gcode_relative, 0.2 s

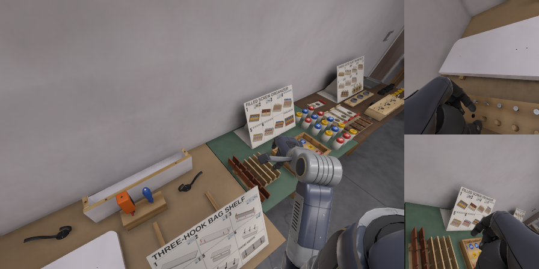R 426 -343 1219, 25 -9 -96, 91 -33 27, 42, tips 15 8 125, 15 86 126, 6 44 74, -10 40 66, -21 39 59. L 35 542 921, 0 0 -100, -42 -91 0, 7, tips 15 -31 124, 15 -62 125, 7 -43 74, -10 -40 66, -21 -39 59. Base. Camera 111 -16 1706, 69 -14 -71, -20 -98 0

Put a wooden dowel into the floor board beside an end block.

T1 G91 G1 X0.2 Y-0.3 Z-0.1 A0.0 B0.0 C0.0 S41.5
T2 G91 G1 X0.3 Y-1.9 Z-7.3 A0.0 B0.0 C0.5 S6.9
